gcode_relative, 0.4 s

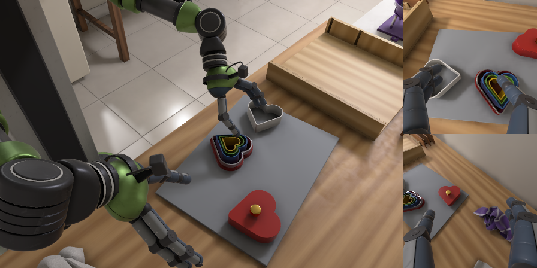R 583 -190 230, 62 34 -70, 57 -82 11, 126, tips 0 -75 146, 12 74 147, -12 74 147. L 530 182 87, 70 0 -72, -8 -99 -7, 101, tips 0 59 145, 12 -58 147, -12 -58 147. Camera 721 -383 709, -32 56 -77, 86 50 0

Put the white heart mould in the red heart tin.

T2 G91 G1 X3.8 Y24.2 Z-0.4 A0.1 B0.5 C16.9 S100.8
